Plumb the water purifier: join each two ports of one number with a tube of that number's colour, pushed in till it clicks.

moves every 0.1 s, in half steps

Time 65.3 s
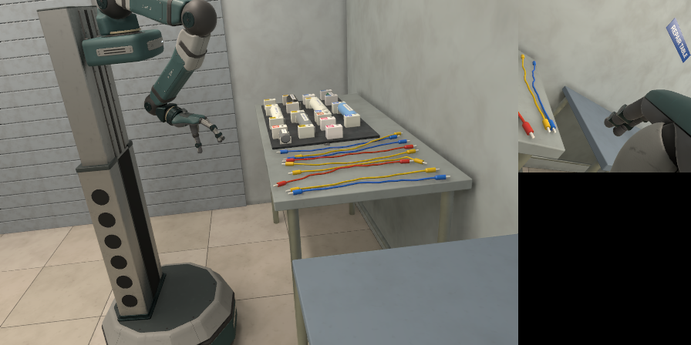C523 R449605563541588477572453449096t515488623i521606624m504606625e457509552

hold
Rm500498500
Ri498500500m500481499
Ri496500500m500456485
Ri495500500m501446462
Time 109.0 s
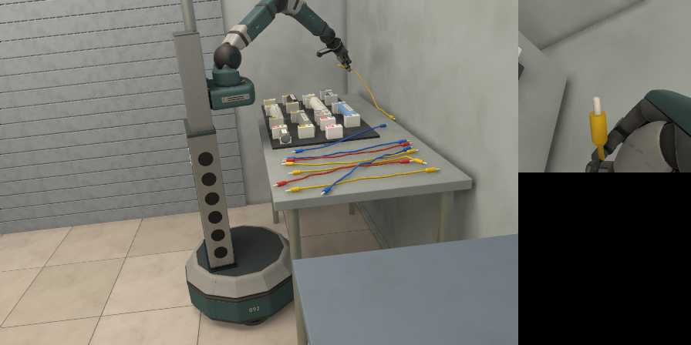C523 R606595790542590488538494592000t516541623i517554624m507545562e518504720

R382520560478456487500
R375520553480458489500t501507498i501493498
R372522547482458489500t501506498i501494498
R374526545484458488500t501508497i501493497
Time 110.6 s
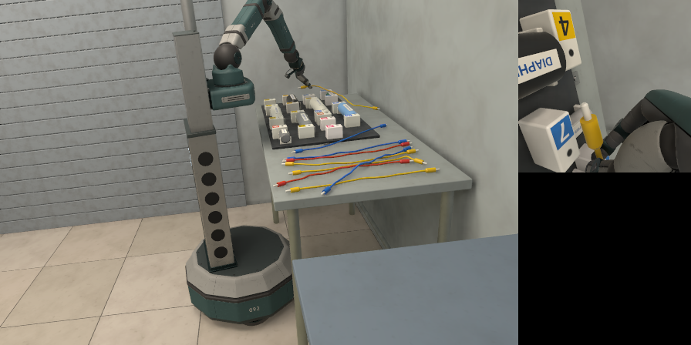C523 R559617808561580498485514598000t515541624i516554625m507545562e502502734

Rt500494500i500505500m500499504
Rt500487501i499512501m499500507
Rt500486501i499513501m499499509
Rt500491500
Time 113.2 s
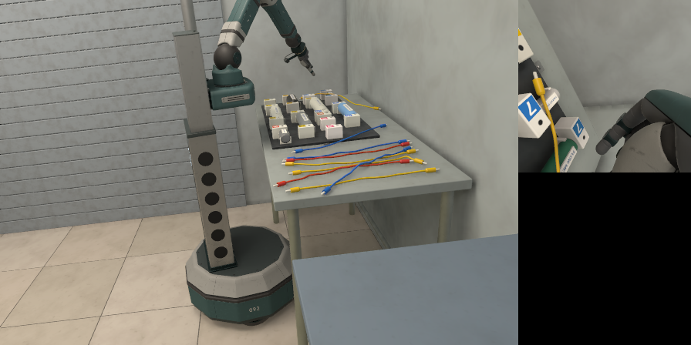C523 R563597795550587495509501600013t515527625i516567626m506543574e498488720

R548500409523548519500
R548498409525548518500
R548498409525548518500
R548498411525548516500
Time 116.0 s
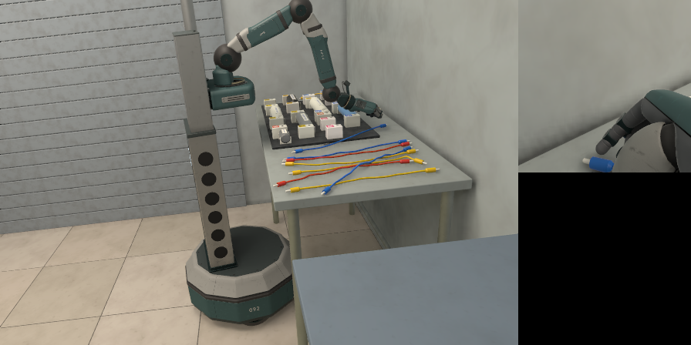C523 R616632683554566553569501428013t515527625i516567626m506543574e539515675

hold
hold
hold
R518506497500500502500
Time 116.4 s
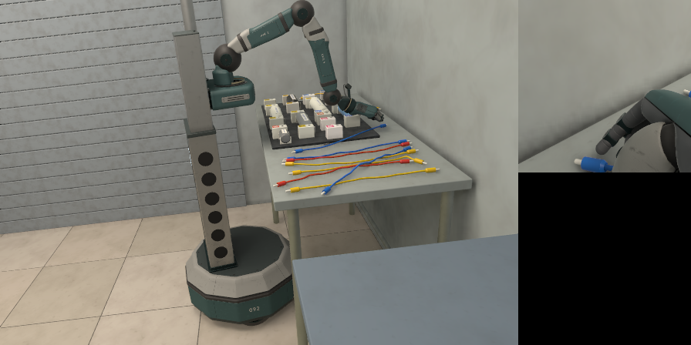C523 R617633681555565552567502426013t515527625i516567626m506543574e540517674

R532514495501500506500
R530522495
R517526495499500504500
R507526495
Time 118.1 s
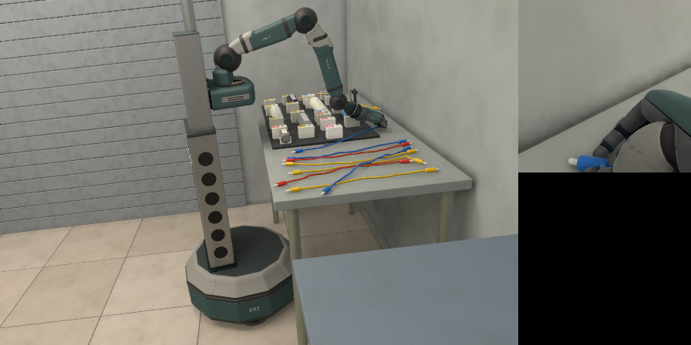C523 R622640680553567552567504426003t515533624i516558626m506544573e543524674

Rt501511497m500500497
Rt501511497i501489496m500500497
R500502500m500500497
Rm500500497
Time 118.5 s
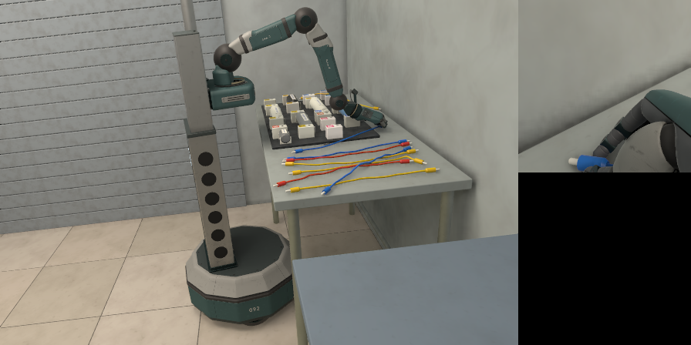C523 R622641680553567552567504426002t515534624i516558625m506544569e543524674

R500500500
Rm500500497
hold
Rm500500497
hold
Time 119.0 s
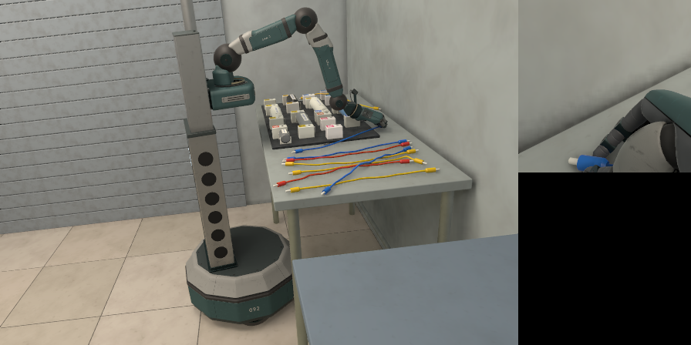C523 R622641680553567552567504426002t515534624i516558625m506544565e543524674

hold
R500478502t502516495i503484494m500501499
R501454506t502519493i503481492m500501499
R504422522496494501500t502519493
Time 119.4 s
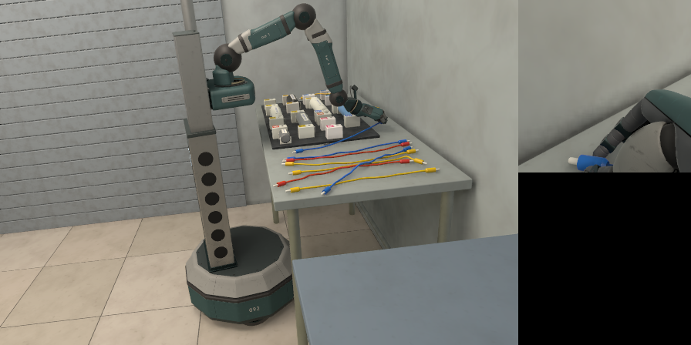C523 R622635681553567552567504426002t515534624i516558625m506545563e542520674

R502402538492486501500t502519493
R502386552488482500500m500500499
R499382559486480500500
R500380563486480500500
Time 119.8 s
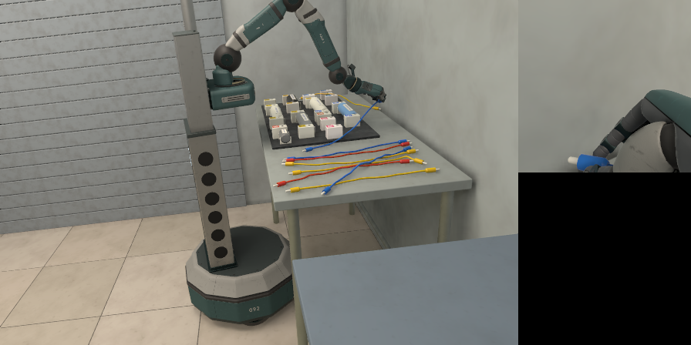C523 R622612691546572552576498435002t515535624i516558625m506545563e532503678

R500380565486480500500
R501382567484478501500
R502384573482474501500
R503388579478470500500
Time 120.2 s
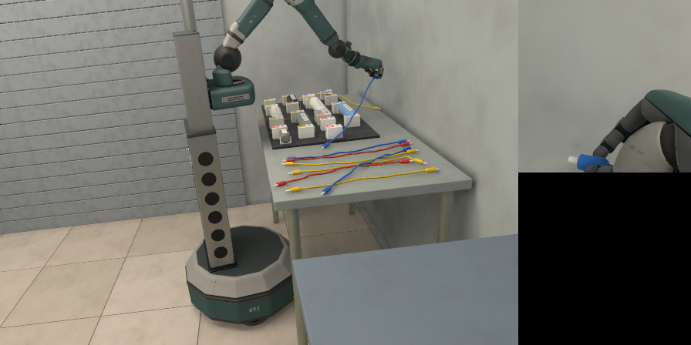C523 R622588704538578550586491449002t515535624i516558625m506545563e519488682

R502392585473466498500
R502400591469462497500
R501406597467458495500
R499420597463456494500
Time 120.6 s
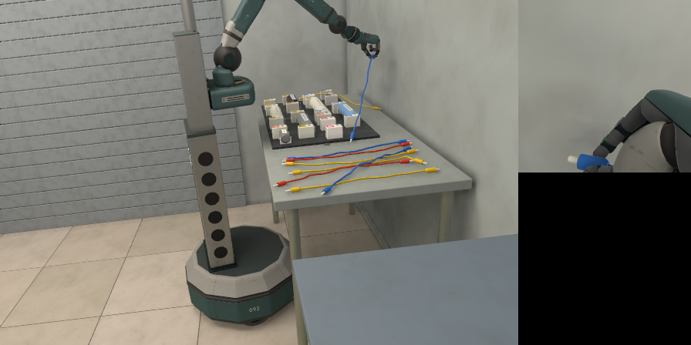C523 R622568722527587540596480478002t515535624i516558625m506545563e509481687

R499432595462456492500
R501444593462456492500
R499452591464456492500
R497460592464456490500
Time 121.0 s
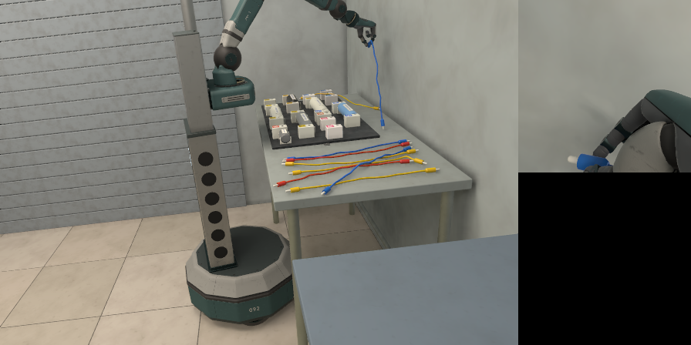C523 R622557740523595523595474515002t515535624i516558625m506545563e507481692

R492466590464456488500
R484478592464454488500
R476490591466454487500
R462506591467454485500
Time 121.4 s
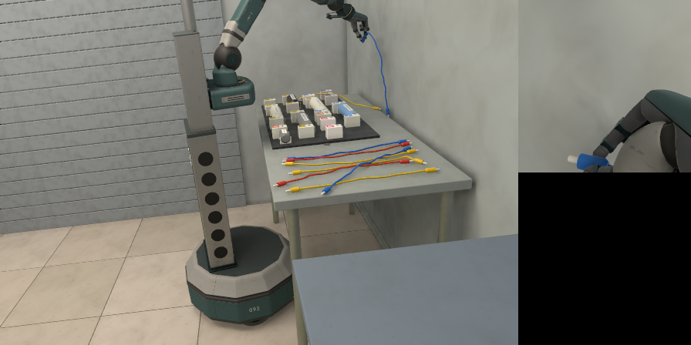C523 R619554757527596506582474551002t515535624i516558625m506545563e507483698

R448524589469454485500
R431548586471456486500
R420566582473458486500
R415576575478460487500
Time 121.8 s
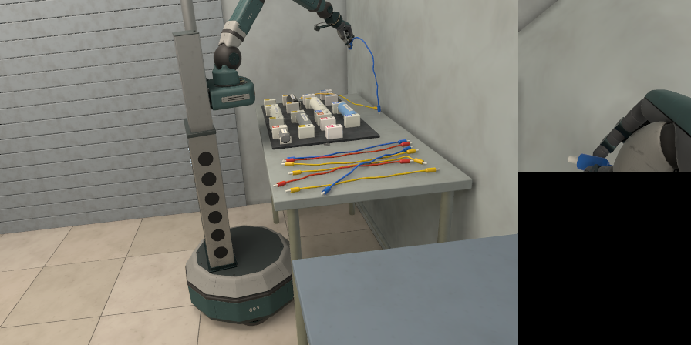C523 R605564774536593497560480578002t515535624i516558625m506545563e505484704

R412578571480462487500
R410580569482462487500
R410582569482460487500
R412582569482460487500
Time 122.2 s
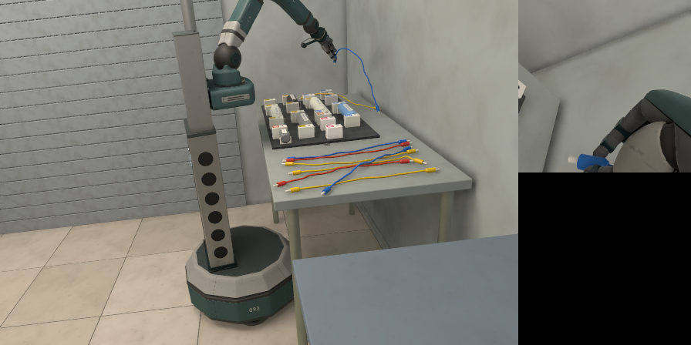C523 R588581787547588495534487593002t515535624i516558625m506545563e503486712

R412580569481460485500
R412580567483460484500
R414580567483462484500
R421580561486466488500
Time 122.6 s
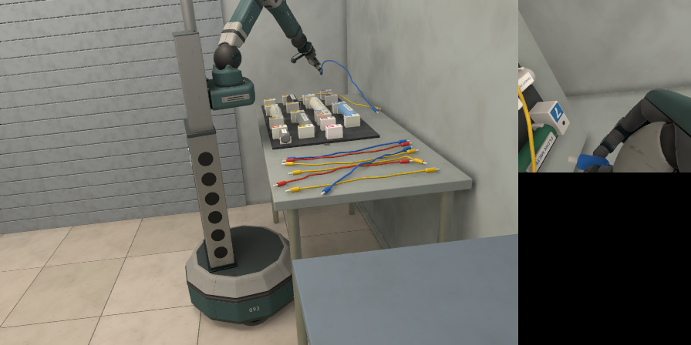C523 R571597801557582499506497600002t515535624i516558625m506545563e501491721

R431578552490472489500
R448570539495480493500
R462564528497488496500
R471558521500492500500
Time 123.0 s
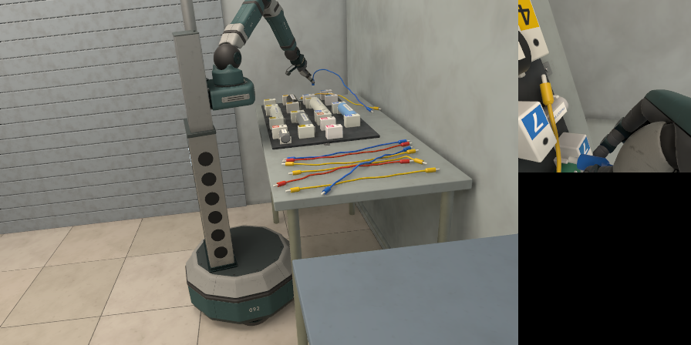C523 R561611808560580503494501600002t515535624i516558625m506545563e501499730

R478550516
R487528508500498500500
R494510503
hold
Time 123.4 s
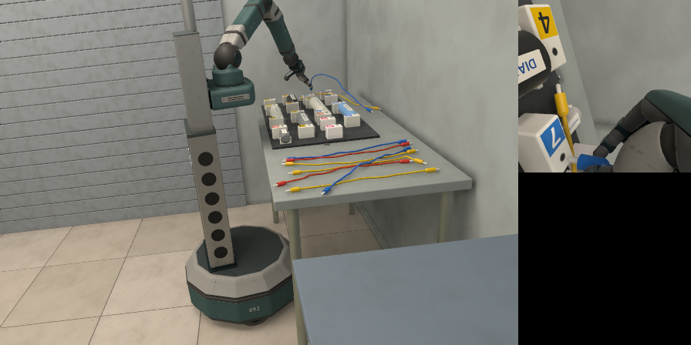C523 R559616810560580504492501600002t515535624i516558625m506545563e502503734

hold
hold
R500504502
R502508502
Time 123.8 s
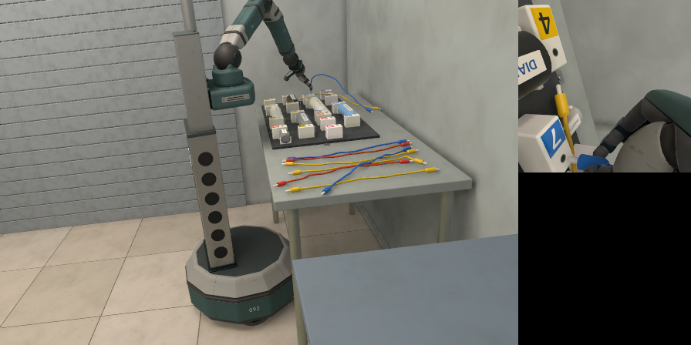C523 R559617810560580504492501600002t515535624i516558625m506545563e502503734

R502510502
R500508500
R500508498
R500510498
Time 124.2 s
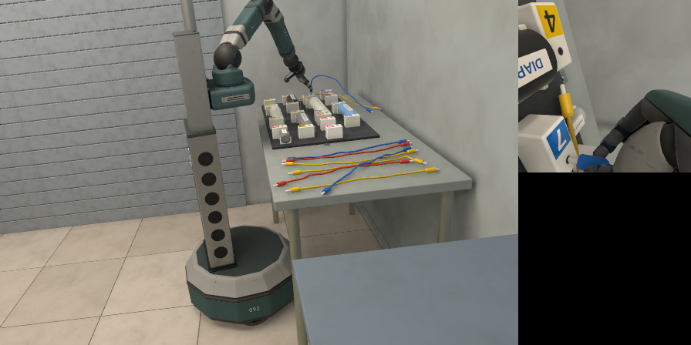C523 R559619810560580504492501600002t515535624i516558625m506545563e502504735

R500512500498498498500
R498510502
R498506500498498498500
hold
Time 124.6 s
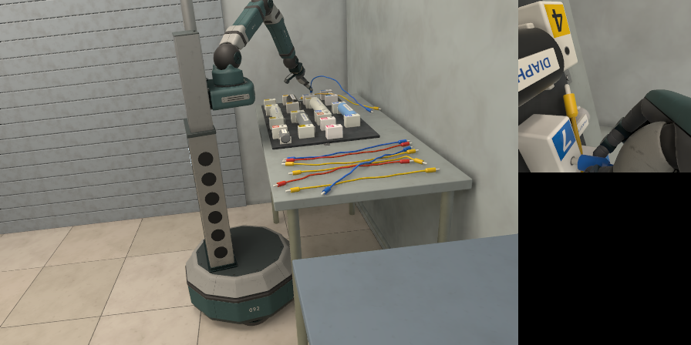C523 R559620810561579504491502600002t515535624i516558625m506545563e503505735

hold
R500504500
hold
R500504498504504501500t504526489i505474488
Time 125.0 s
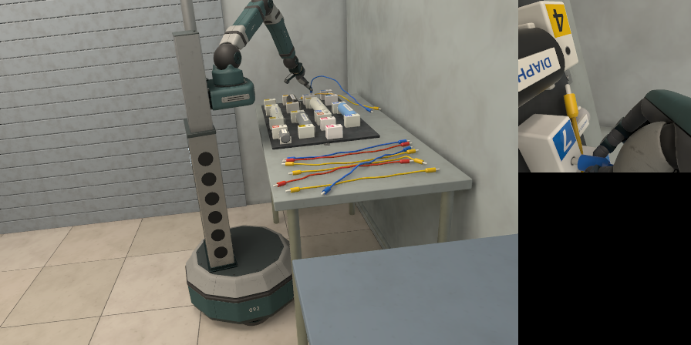C523 R559620810561579504491502600002t515535624i516558625m506545563e503506736

R501504494514510502500t505530486i506470485
R501506494519512503500
R501512496512508502500
R500516498
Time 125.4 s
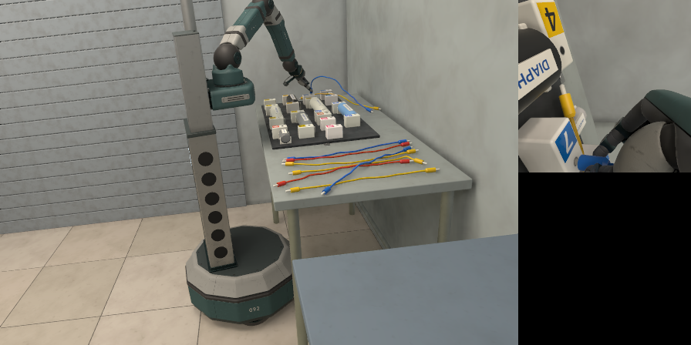C523 R559621809560579508497492600001t515536624i516558625m506545563e503506736

R500516500i506469484
R500518498500500500500
R502522498
R502522498
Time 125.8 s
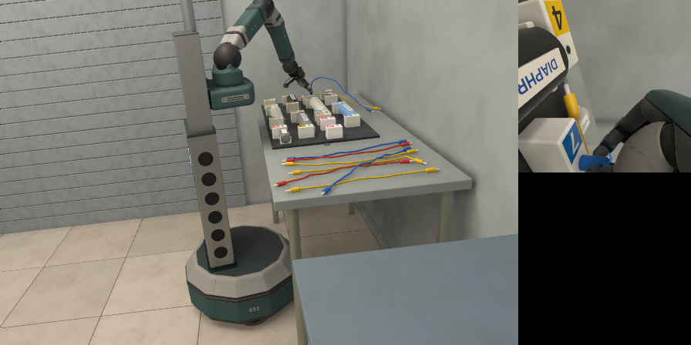C523 R559623810561579509497492600000t514536623i516558625m506545563e504508736

hold
R500514498
Rt507528487
hold
